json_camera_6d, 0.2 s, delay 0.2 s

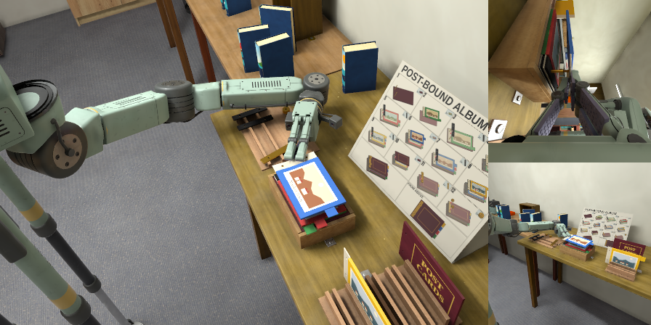R 115 -13 1021, -28 71 -64, -17 -70 -70, 2. Camera 817, -15 -69 -71
{"arm": {"position": [0.115, -0.013, 1.021], "rotation": [0.945, 0.089, -0.316, -0.167, -0.697, -0.698], "gripper": 0.002}}

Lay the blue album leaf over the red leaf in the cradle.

{"arm": {"position": [0.114, -0.014, 1.018], "rotation": [0.947, 0.102, -0.304, -0.153, -0.688, -0.709], "gripper": 0.000}}
